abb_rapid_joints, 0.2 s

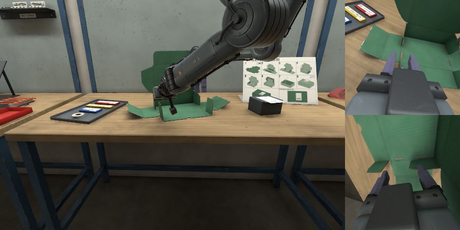R joints 7 -10 -14 82 -8 -105 -57, 407 -61 99, -24 4 -97, 96 -15 -24, 80. L joints -41 -7 7 109 -17 -6 -8, 338 213 104, 87 -14 -47, -15 -99 0, 36. Torso joints 653. Base. Camera -443 521 323, 85 -40 -34, -43 -90 -2
T_ROB_R: MoveAbsJ [7.2,-10.2,-14.2,82.1,-7.9,-104.6,-56.8], vmax, fine, tool0;
T_ROB_R: g_MoveTo 79.8;
T_ROB_L: MoveAbsJ [-41.4,-7.0,7.3,108.5,-16.6,-5.8,-7.6], vmax, fine, tool0;
T_ROB_L: g_MoveTo 36.3;
Set_torso [652.8];
Set_base [0.0,0.0,0.0];

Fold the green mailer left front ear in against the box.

T_ROB_R: MoveAbsJ [7.3,-10.3,-14.0,81.8,-7.9,-104.6,-56.9], vmax, fine, tool0;
T_ROB_L: MoveAbsJ [-39.0,-6.2,7.4,103.3,-16.5,-3.0,-8.1], vmax, fine, tool0;
T_ROB_L: g_MoveTo 33.3;
